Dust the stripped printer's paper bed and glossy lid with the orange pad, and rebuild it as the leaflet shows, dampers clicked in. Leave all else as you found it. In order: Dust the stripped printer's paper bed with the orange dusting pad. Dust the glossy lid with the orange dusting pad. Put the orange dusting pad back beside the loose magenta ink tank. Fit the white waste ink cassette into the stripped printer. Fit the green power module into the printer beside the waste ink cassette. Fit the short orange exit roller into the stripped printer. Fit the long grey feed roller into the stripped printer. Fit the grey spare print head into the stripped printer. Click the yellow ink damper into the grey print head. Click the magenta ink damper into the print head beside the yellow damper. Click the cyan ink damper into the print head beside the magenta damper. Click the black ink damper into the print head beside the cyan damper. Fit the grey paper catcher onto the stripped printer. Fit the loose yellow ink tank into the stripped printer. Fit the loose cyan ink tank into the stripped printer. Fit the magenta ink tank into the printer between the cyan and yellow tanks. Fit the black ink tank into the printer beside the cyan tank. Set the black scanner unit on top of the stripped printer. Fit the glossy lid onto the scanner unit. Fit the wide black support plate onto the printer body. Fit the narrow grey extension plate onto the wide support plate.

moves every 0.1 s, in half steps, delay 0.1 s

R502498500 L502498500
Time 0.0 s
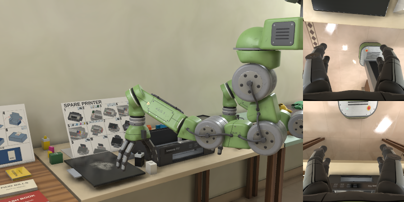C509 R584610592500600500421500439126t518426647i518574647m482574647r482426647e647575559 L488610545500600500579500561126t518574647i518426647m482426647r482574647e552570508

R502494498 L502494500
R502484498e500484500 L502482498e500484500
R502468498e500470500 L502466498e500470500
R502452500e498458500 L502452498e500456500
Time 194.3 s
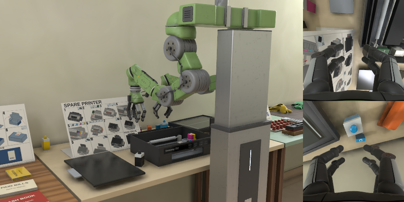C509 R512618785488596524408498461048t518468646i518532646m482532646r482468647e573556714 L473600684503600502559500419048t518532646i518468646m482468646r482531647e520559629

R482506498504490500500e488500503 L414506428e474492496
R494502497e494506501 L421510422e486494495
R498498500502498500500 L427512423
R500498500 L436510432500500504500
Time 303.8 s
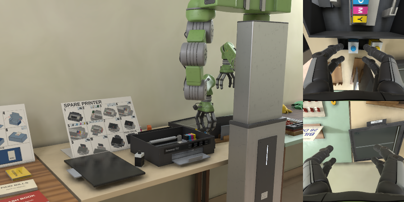C509 R623570800500600500418500442099t519442646i518558646m482557647r482443646e632528727 L573612690501600501443500582048t518531647i518468647m482468647r482532647e550550616

L456480522500484500500
L432484536500474500500
L413488546500468500500
L401492553500462502500
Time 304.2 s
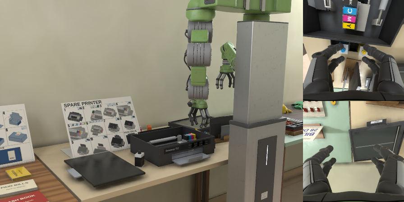C509 R623570800500600500418500442099t519442646i518558646m482557647r482443646e632528727 L560608697501600500430501572048t518531647i518468647m482468647r482532647e555550620

L397496555500460502500
L397500555500460502500
L395500555500460502500
L395498555500460502500
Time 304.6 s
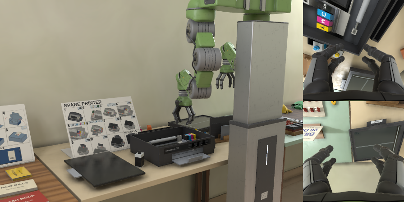C509 R623570800500600500418500442099t519442646i518558646m482557647r482443646e632528726 L539608709501600500413501549048t518531647i518468647m482468647r482532647e555551634

L397498553502460502500
L397498555502460502500
L397500555502460502500
L394498557500460502500
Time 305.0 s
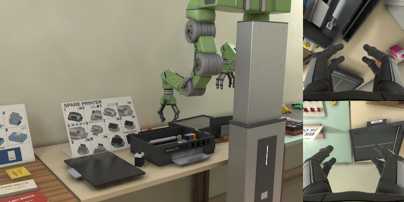C509 R623570800500600500418500442099t519442646i518558646m482557647r482443646e632528726 L521608719501600500404501527048t518531647i518468647m482468647r482532647e551550646

L397500555500460502500
L397498555502460502500
L397498555502462502500
L397500555502462502500
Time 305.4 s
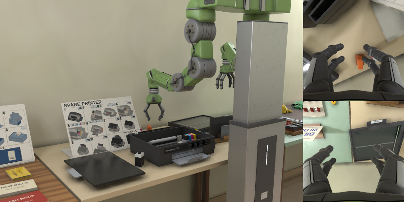C509 R623570800500600500418500442099t519442646i518558646m482557647r482443646e632528726 L497608732501600500400501496048t518531647i518468647m482468647r482532647e536545666

L403502551500464502500
L420506543500468504500
L439508535502474504500
L462510521502484502500
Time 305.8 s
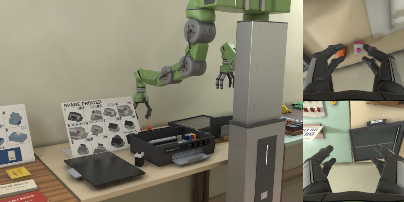C509 R623570800500600500418500442099t519442646i518558646m482557647r482443646e632528726 L480610741501600499403501474048t518531647i518468647m482468647r482532647e524537678

L479508512502492502500
L492508503502496502500
L498508500
hold
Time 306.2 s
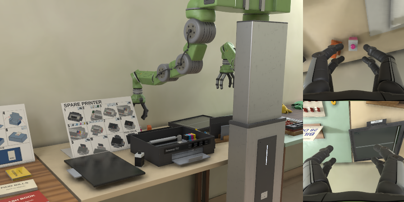C509 R623570800500600500418500442099t519442646i518558646m482557647r482443646e632528726 L477612743500600500405500470048t518531647i518468647m482468647r482532647e521536681

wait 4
L502498498
hold
L502498500
hold
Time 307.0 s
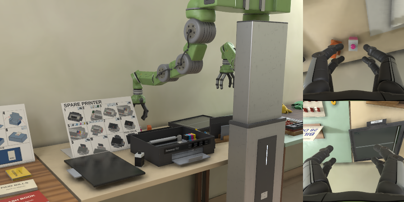C509 R623570800500600500418500442099t519442646i518558646m482557647r482443646e632528726 L477612743500600500405500470048t518531647i518468647m482468647r482532647e521536681

L502498498
hold
hold
L502510498
L502526498
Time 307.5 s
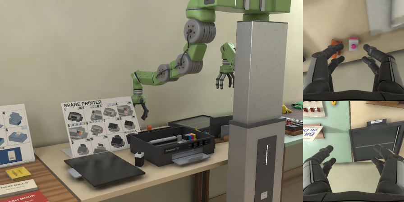C509 R623570800500600500418500442099t519442646i518558646m482557647r482443646e632528726 L477612743500600500405500470048t518531647i518468647m482468647r482532647e522536681

L502546498
L502556498
L502548498500502500500
L502532496
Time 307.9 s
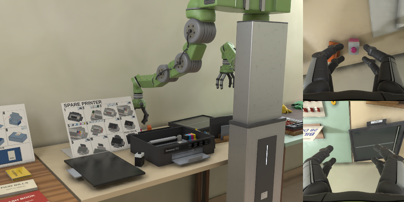C509 R623570800500600500418500442099t519442646i518558646m482557647r482443646e632528726 L477620744500600500405500470048t518531647i518468647m482468647r482532647e521537683

L500516498
L502510496
L500502498
hold
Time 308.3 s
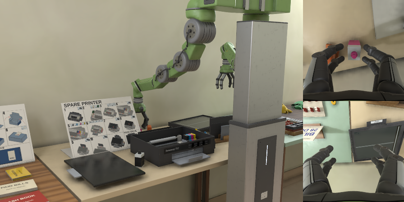C509 R623570800500600500418500442099t519442646i518558646m482557647r482443646e632528726 L477625744500600500404500471048t518531647i518468647m482468647r482532647e520537684

hold
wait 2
Lt500496500i500503500m500503500r500497500
Lt500491500i500509500m500509500r500491500
Lt500488500i500513500m500512500r500488500
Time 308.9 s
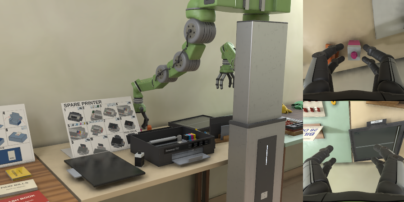C509 R623570800500600500418500442099t519442646i518558646m482557647r482443646e632528726 L477626744500600500404500471040t518527647i518471647m482471647r482529647e520538684

Lt500494500i500511500m500511500r500489500
Lt500495500i500506500m500506500r500494500
Lt500494498i500506498m500505498r500494498
Lt500487495i500515494m500514494r500485494
Lt500482493i500525490m500523491r500476490
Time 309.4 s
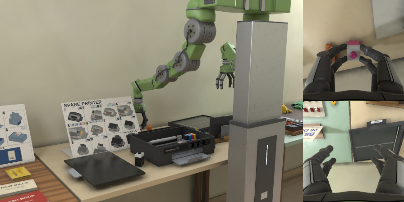C509 R623570800500600500418500442099t519442646i518558646m482557647r482443646e632528726 L477625744500600500404500471028t518521647i518477647m482478647r482522647e520538684

L500496498t500481492i500527488m500525489r500475489
L500486498m500525490r500476490
L502476496i500527489
L502462496i500526489
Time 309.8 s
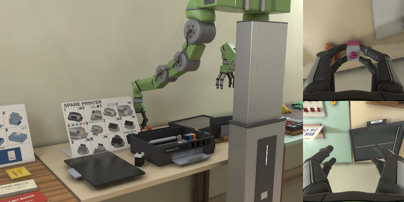C509 R623570800500600500418500442099t519442646i518558646m482557647r482443646e632528726 L477624744500600500404500471026t518520647i518478647m482478646r482521646e520538683

L502456496
L500460498500498500500
L500474498
L500486498
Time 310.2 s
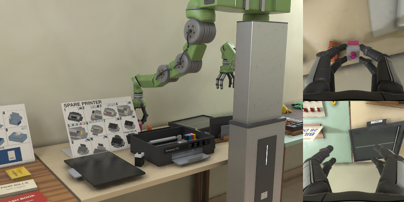C509 R623570800500600500418500442099t519442646i518558646m482557647r482443646e632528726 L477617743500600500405500470026t518520647i518477647m482478646r482521646e521537682

L500490498
hold
hold
hold
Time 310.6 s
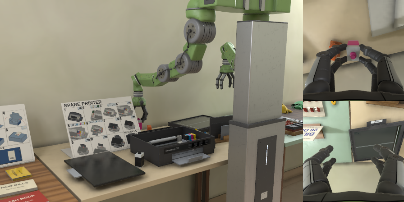C509 R623570800500600500418500442099t519442646i518558646m482557647r482443646e632528726 L477615743500600500405500470026t518520647i518477647m482478646r482521646e521537682

hold
B499500500
L500498498 B492498500
B480493500
B465487500
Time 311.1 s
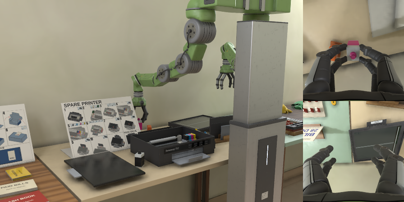C509 R624570799500600500418500442099t519442646i518558646m482557647r482443646e635528724 L479616742501600499405500470026t518520647i518477647m482478646r482521646e524537679

B453482500
B444479499
B441478499
B444479499
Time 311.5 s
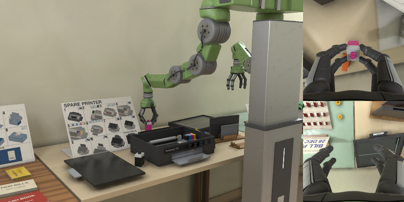C509 R642569787500600500418500443099t519442646i518558646m482557647r482443646e648528714 L496615730500600500405500470026t518520647i518477647m482478646r482521646e538537670

B451482500
B462486500
B475491500
hold
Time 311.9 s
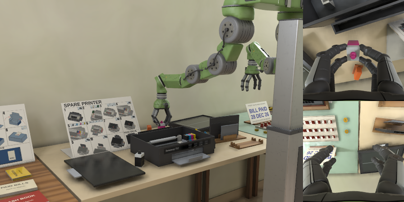C509 R660569775499600500418500442099t519442646i518558646m482557647r482443646e668528702 L515615719500600500405500470026t518520647i518477647m482478646r482521646e557536657

hold
hold
hold
hold
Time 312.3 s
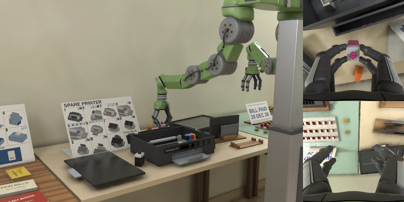C509 R658570776500600500418500442099t519442646i518558646m482557647r482443646e668528702 L513616719500600500405500470026t518520647i518477647m482478646r482521646e557536657

hold
hold
hold
hold
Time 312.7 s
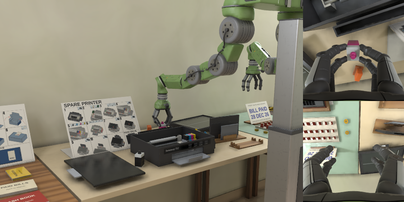C509 R660569775500600500418500443099t519442646i518558646m482557647r482443646e669528701 L514615719500600500405500470026t518520647i518477647m482478646r482521646e558537657

hold
L498498500
L500484496
L505466494
